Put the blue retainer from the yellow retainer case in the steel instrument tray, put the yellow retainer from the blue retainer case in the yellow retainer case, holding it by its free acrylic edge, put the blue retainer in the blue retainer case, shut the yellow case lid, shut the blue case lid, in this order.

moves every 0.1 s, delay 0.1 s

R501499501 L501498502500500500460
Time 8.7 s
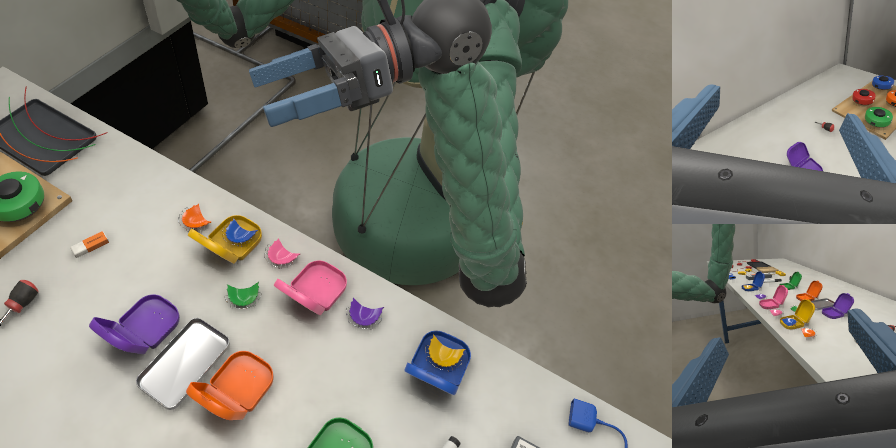C552 R420655516541507409414471459110e430752633 L479603374406516470476533591110e570712392

L499504503501499500460
R501498502 L497513506503496499460
L494527511505492497460
L491539515508489496478e501522511
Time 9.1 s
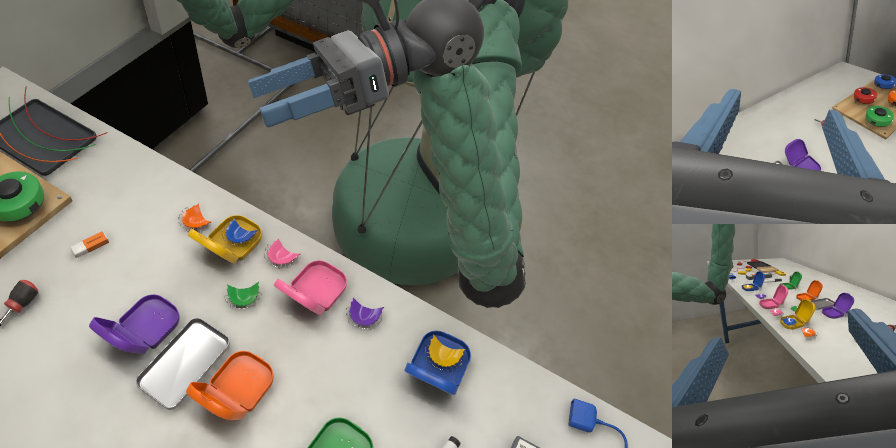C552 R420654516541507409414471459110e430752633 L478607375407518467473531591065e570714392

L489547517510487495500e499527513
R500499501 L487550518510487495500
L488550519510487495500
L489551519511486495500
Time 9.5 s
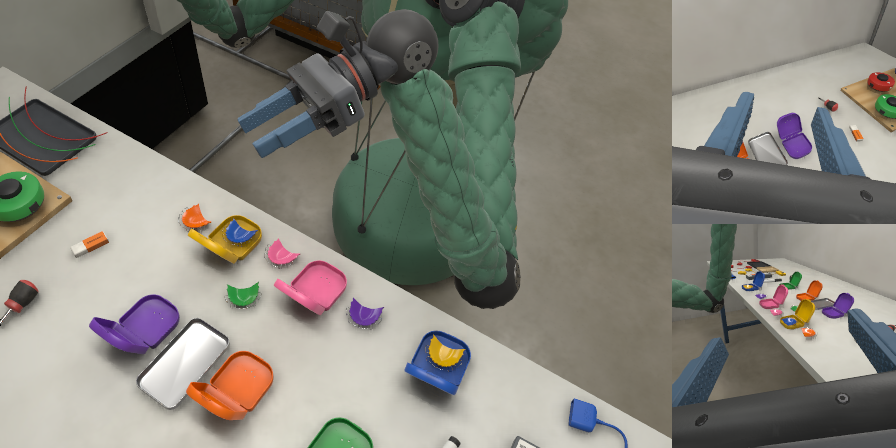C552 R420655516541507409414471459110e430752633 L473630383418531452456519588054e571725398

L489551519511486495500
L489550519510487495500e520500501
L489550520510487494500e539480489
L490549519510487494500e543465482
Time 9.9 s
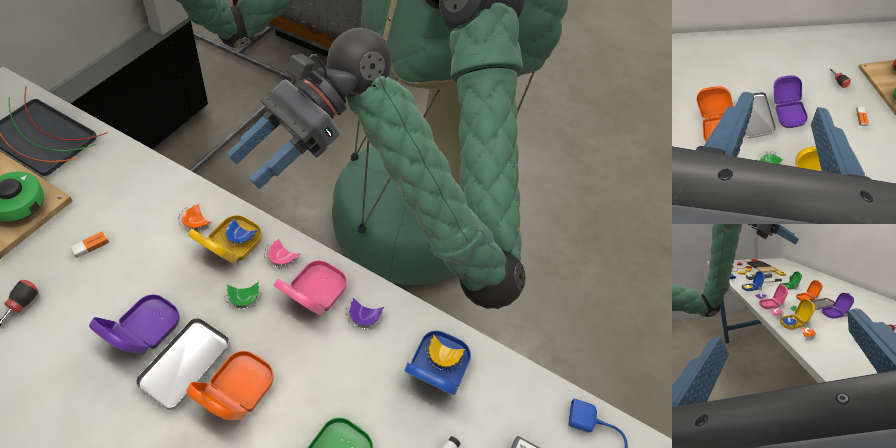C552 R420655516541507409414471459110e430752633 L468653390431545443440510579054e580725399

L490549519510487495500e532461482
R500499501 L489551520511486495500e520460483
L489550520511487495500e508464485
L489550520511487495500e496473488
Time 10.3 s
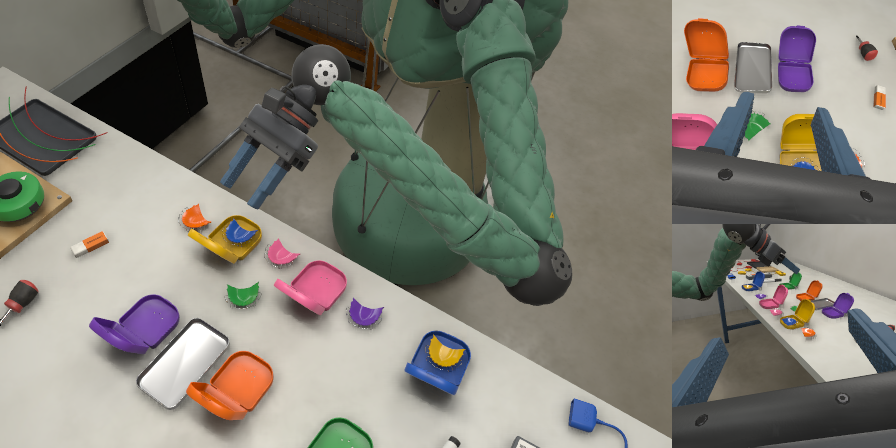C552 R420654516541507409414471459110e430752633 L463672397445556438427504568054e589713393

R501499502 L490550519510488495500e491480490
L491547518509489496500e487484493
L494542515508491497500e489488495
L495538513507493497500e491489495
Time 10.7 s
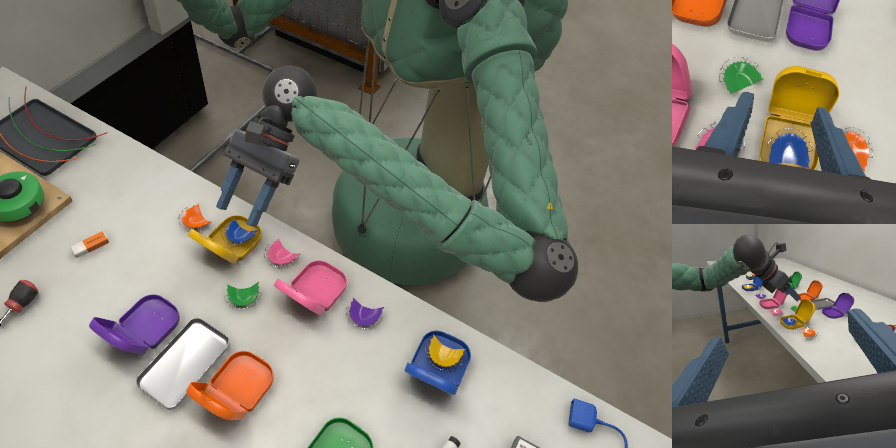C552 R420654516541507409414471459110e430752633 L459693404460568438416501555054e587702389

R501499501 L497530508504496498500e494495498
L499520504502498499500e496501501
L500511503
L501503502
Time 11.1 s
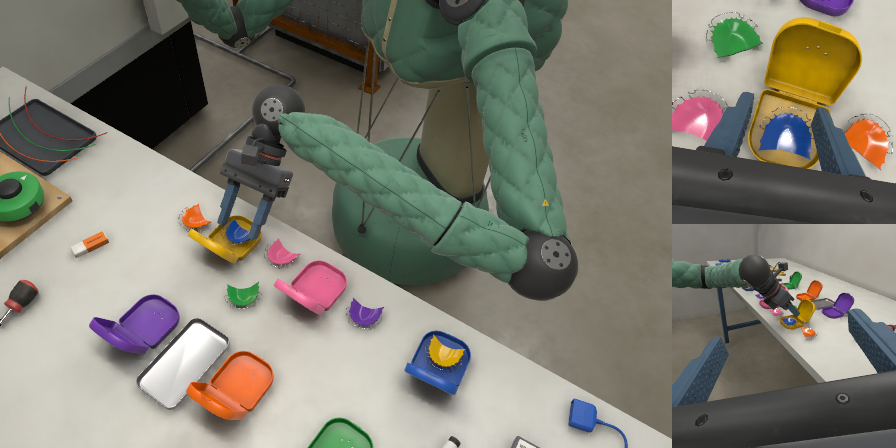C552 R420655516541507409414471459110e430752633 L458706407466572439413500550054e586699387

hold
hold
L500498501
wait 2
L501496502
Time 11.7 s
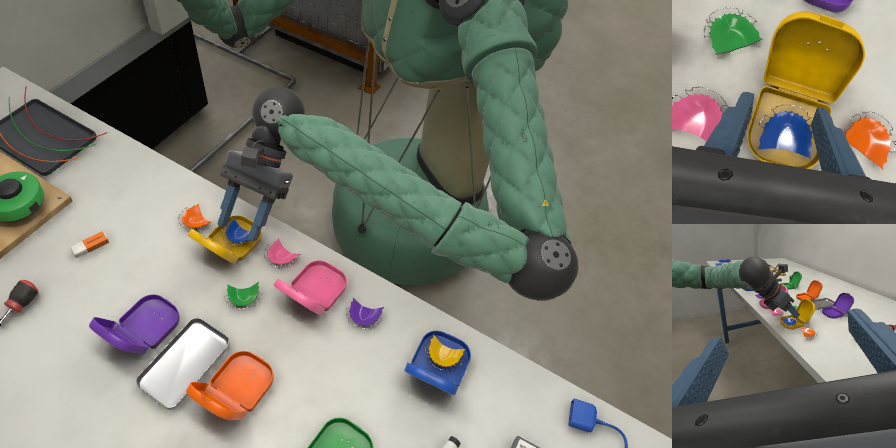C552 R420655516541507409414471459110e430752633 L458706407465572440413500550054e586699387

hold
R500498502
hold
hold
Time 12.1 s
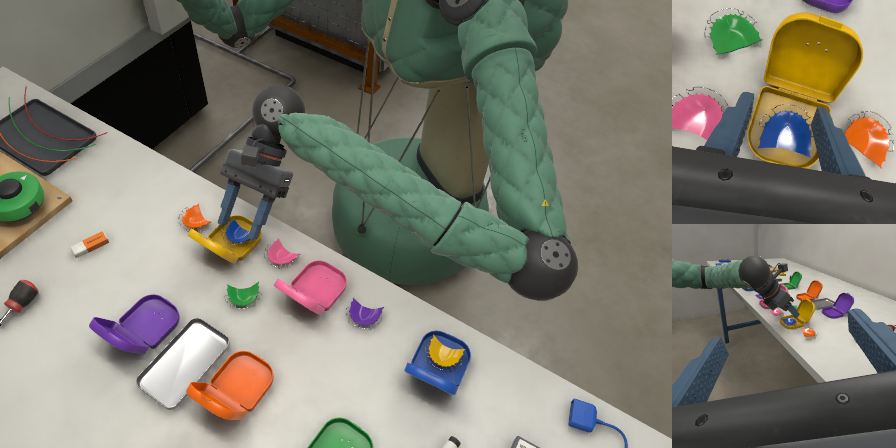C552 R420654516541507409414471459110e430752633 L458706407465572440413500550054e586699387

L498501507
L496504512
L496506510500501500500
L498505505
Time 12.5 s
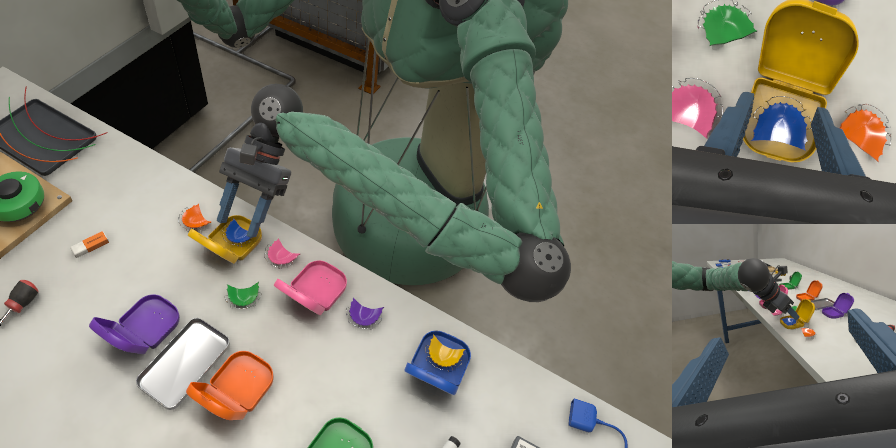C552 R420655516541507409414471459110e430752633 L456708410465572440414500550054e583702388

L501504502
L501503501
hold
R501499501
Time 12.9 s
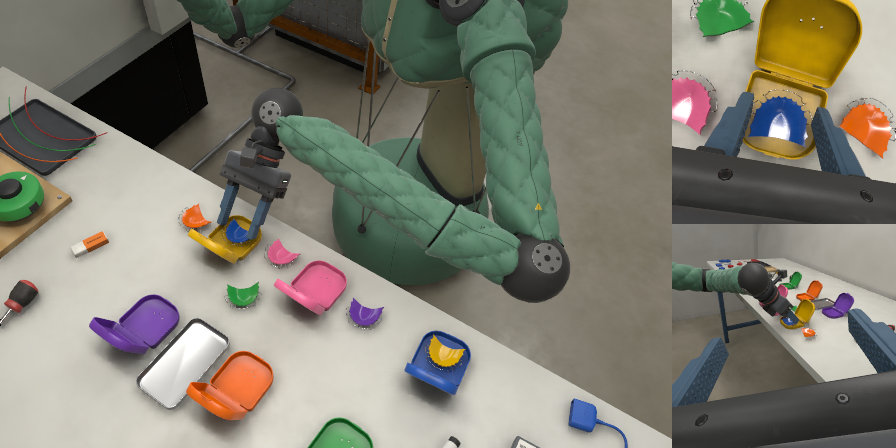C552 R420654516541507409414471459110e430752633 L457710410465572440414500551054e584702388

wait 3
L501499502
L501501503
L502502504
L503502505
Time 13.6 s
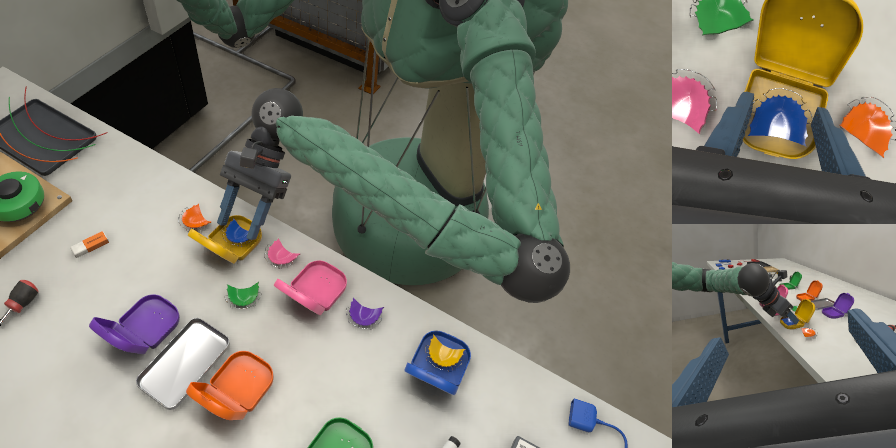C552 R420655516541507409414471459110e430752633 L457710411465572440414500551054e584703388

L503501504
hold
hold
L500498502500500500494
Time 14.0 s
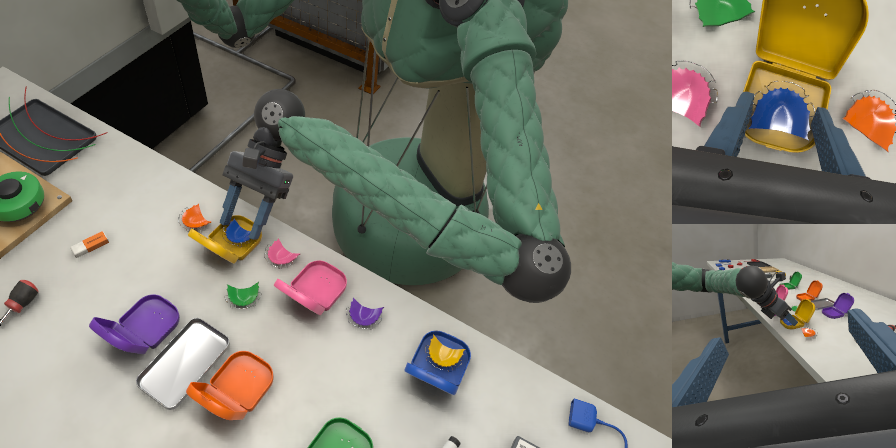C552 R420655516541507409414471459110e430752633 L457711412465572440414500551054e585703388

hold
hold
hold
hold
L501496501500499500495
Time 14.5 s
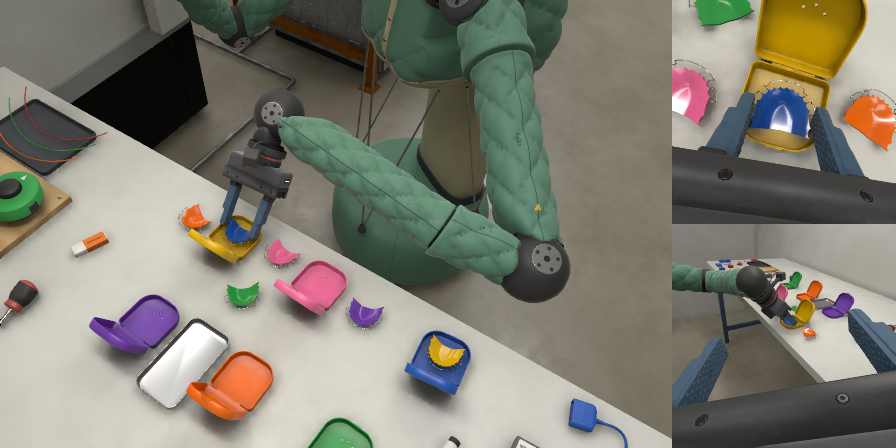C552 R420655516541507409414471459110e430752633 L457711412465572440414500551052e584703389

L501493501
L500488500
L500485500
L500484500e495494497
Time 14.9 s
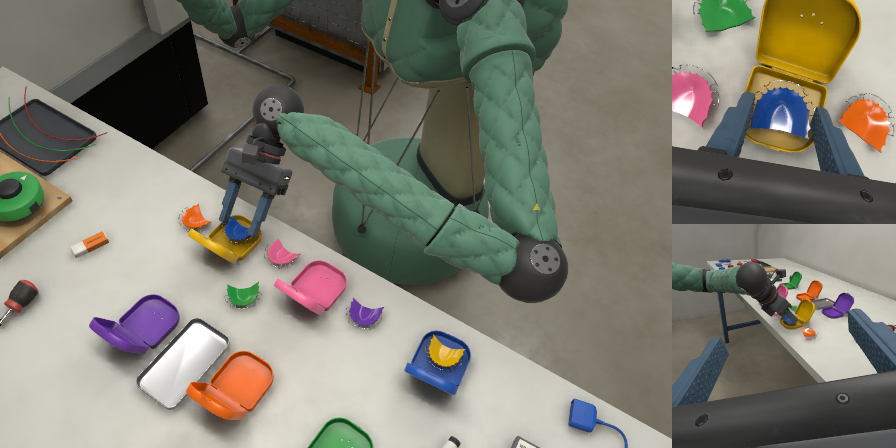C552 R420655516541507409414471459110e430752633 L457708412465572440413500550052e583703388

L500486500e496491496
L500491500
hold
L500498501
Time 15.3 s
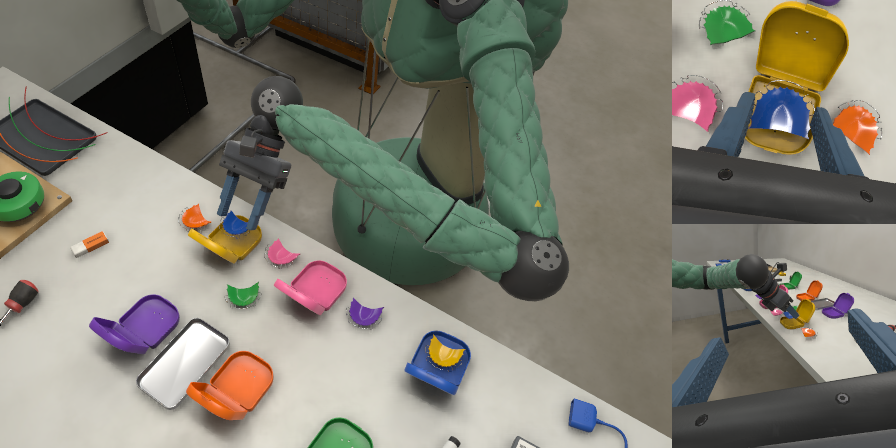C552 R420655516541507409414471459110e430752633 L457704411466572440413500550052e582699387

hold
L500496501
L500489501500501500500
L500480499e495488496
L499469493502501499500e495477493
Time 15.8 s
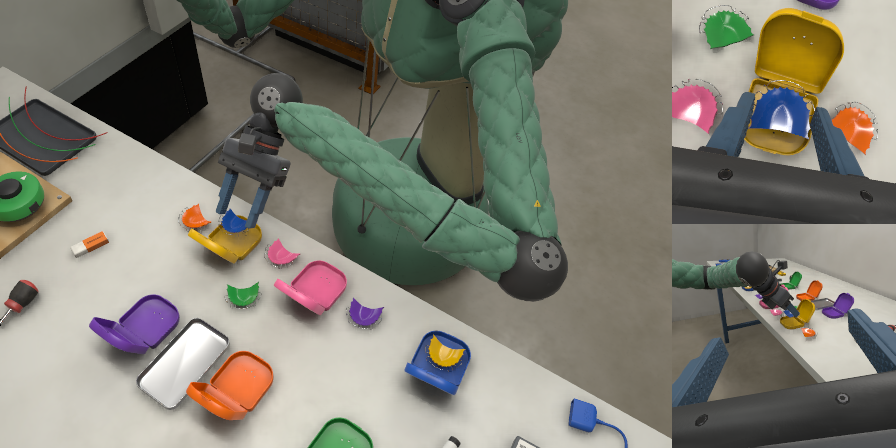C552 R420655516541507409414471459110e430752633 L457701411465572440414500551052e581697386

L497461485504501498500e492479494
L494464474505501497500e493486496
L491472463506501496500
L490483456506501496500
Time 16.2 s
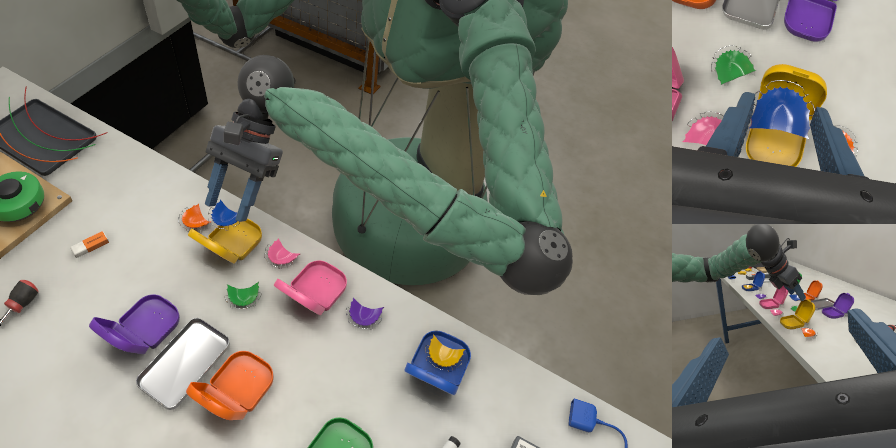C552 R420655516541507409414471459110e430752633 L455688402467577445414500552052e580690384

L489491453506501497500
L489495451506501497500
L489497451505502497500
L488499451505502496500
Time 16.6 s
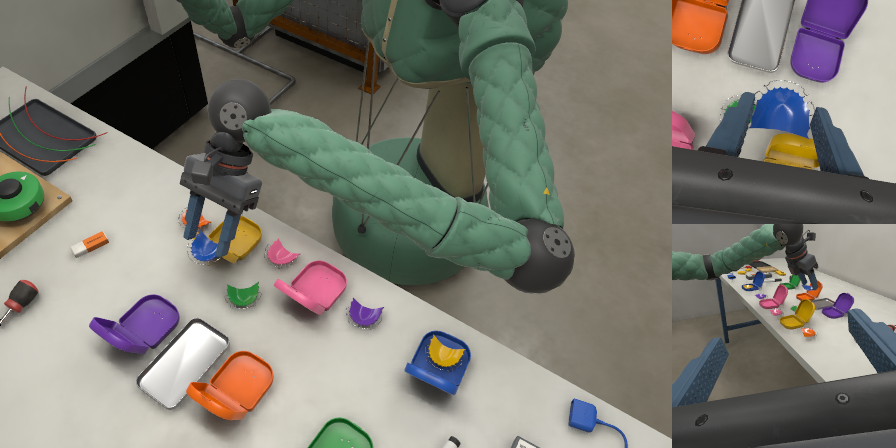C552 R420655516541507409414471459110e430752633 L450685382471584454415500553052e580687384

L488500452506501496500
L489505454506501497500
L490511455505501497500
L492517465503501497500
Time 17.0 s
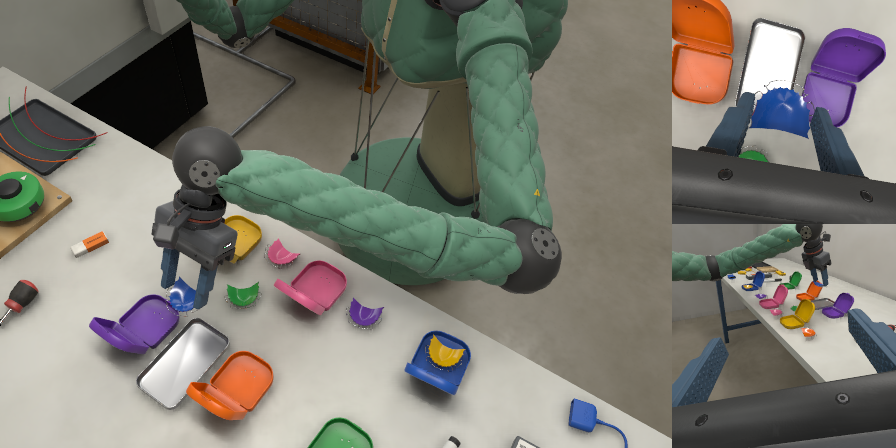C552 R420655516541507409414471459110e430752633 L444688358475590463417500555052e574688384

L493522473502501498500
L496527483501501499500
L498530490
L500526495500500500500
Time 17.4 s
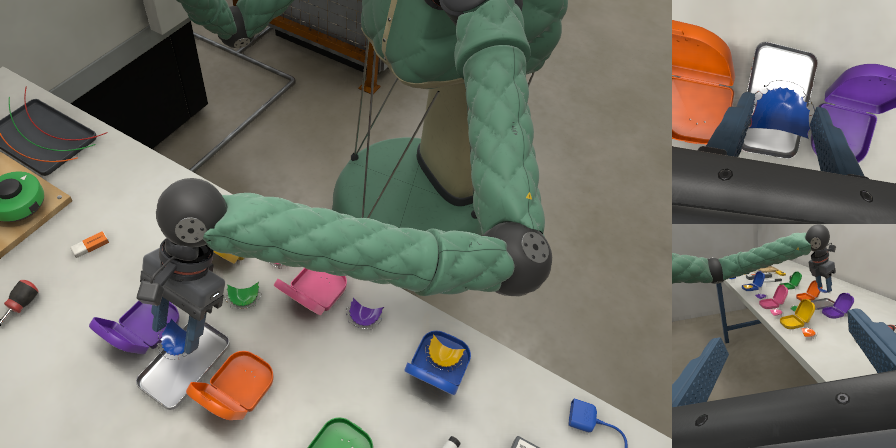C552 R420655516541507409414471459110e430752633 L442698350477591466417500556052e572690384

L501518499
L501508501
hold
hold
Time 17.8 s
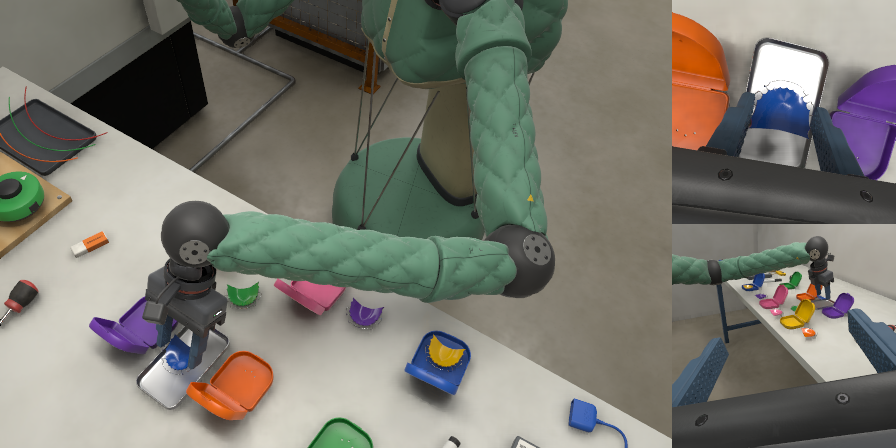C552 R420655516541507409414471459110e430752633 L442705349477591466417500556052e574692385

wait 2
L500503502
L500508503500501500500
L500509502
L500506501500500500500
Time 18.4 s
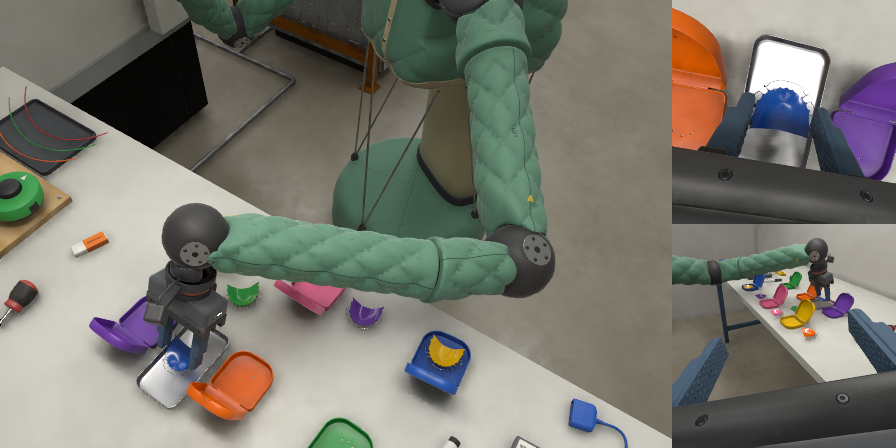C552 R420655516541507409414471459110e430752633 L442707349477591466417500557052e574692385

L500504501
hold
L501499501
L501498501500500500510
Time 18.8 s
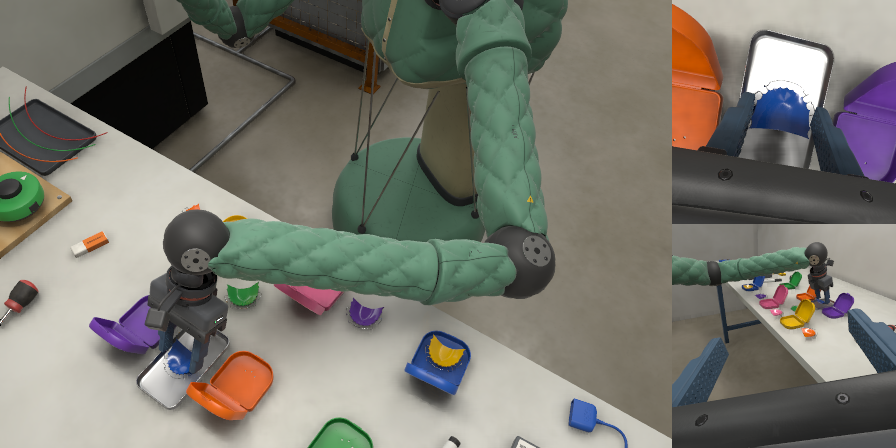C552 R420655516541507409414471459110e430752633 L441710349477591466418500557052e575693385

L501498501500500500508
hold
hold
hold
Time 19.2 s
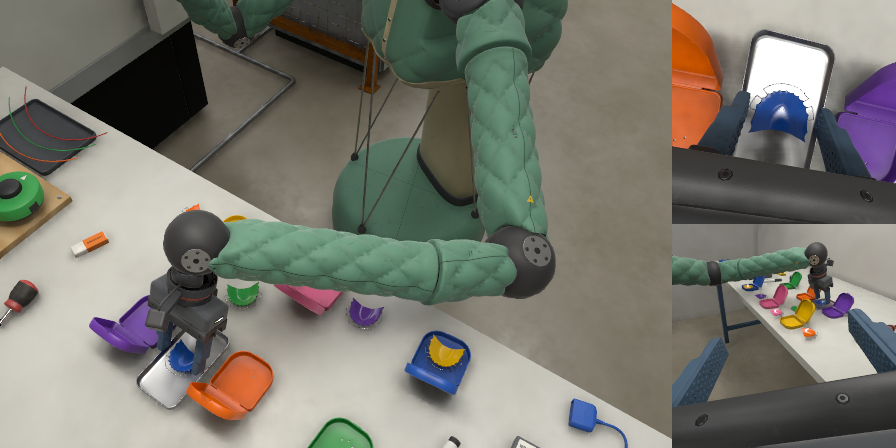C552 R420655516541507409414471459110e430752633 L441710349477591467418500557060e575693385

hold
L502488502
L504477502499500501500
L514465501497499501500
L527460501496499502494
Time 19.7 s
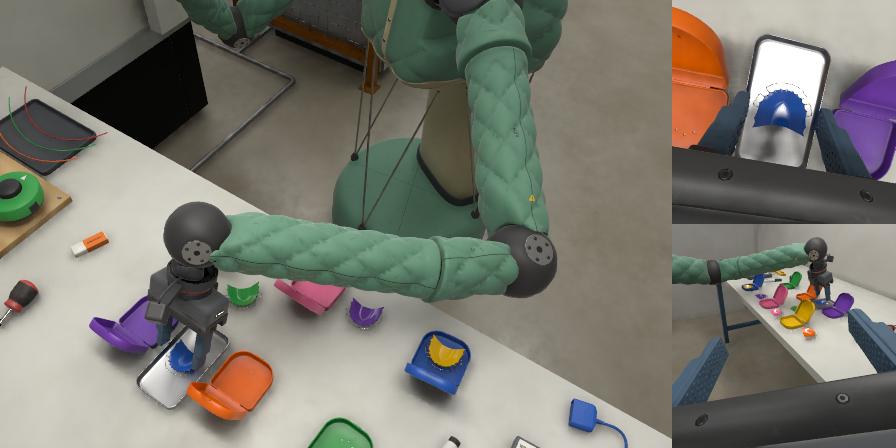C552 R420655516541507409414471459110e430752633 L443705349476591466417500556060e575692385

L540466502496498503500
L548478502496498503500
L552489501496498502500
L550495501496499502500
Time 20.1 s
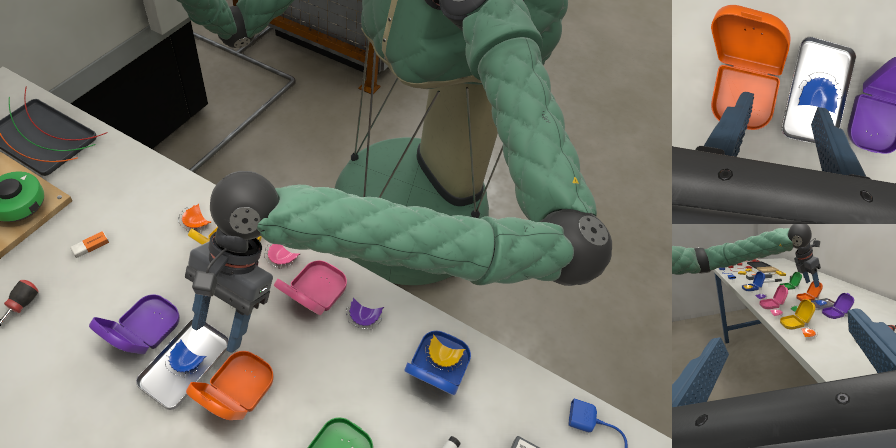C552 R421654516541507409414471459110e430752633 L460693350474588459416500554054e592681384

L547498502497499502500
L544497503497499502500
L545497503497499502500e547437517
L550497502497499503500e547442523
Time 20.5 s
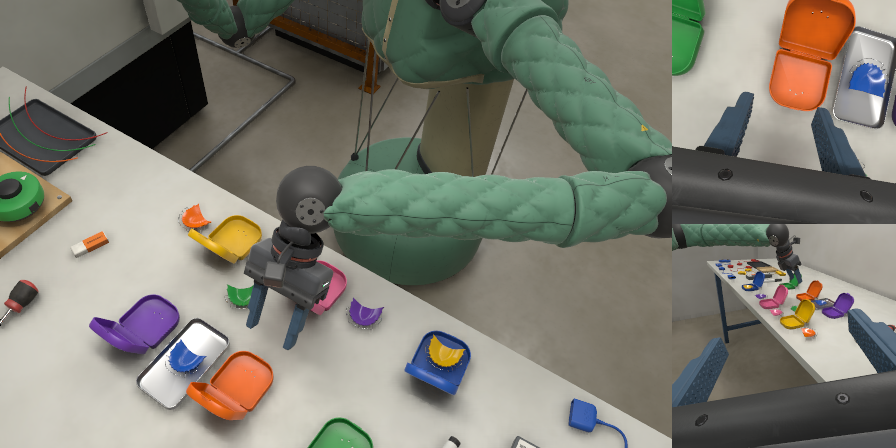C552 R420654516541507409414471459110e430752633 L479692350472584454415501553054e618656388

L556497501496498503500e546446528
L556498502496498503500
R500499501 L556499502496498502500
L556498502496499502500
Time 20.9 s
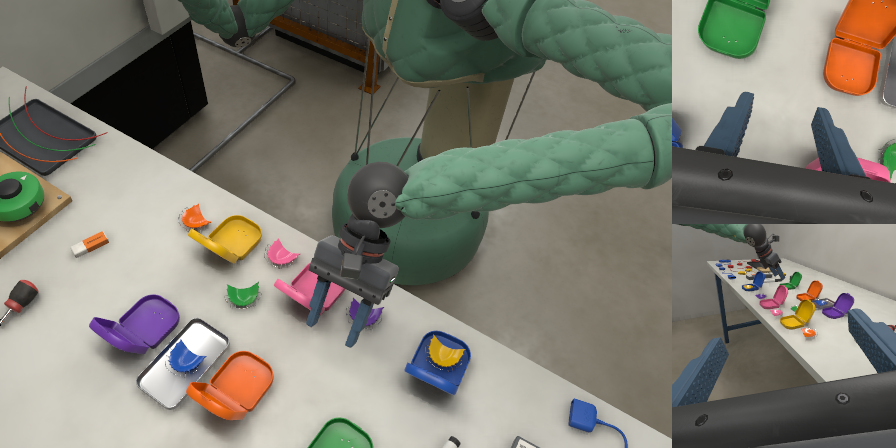C552 R421654516541507409414471459110e430752633 L502692350470580448414500550054e639630400

L555498502496499502500
L554499502496498503500
L553502502496498503500
L548508502496499502500
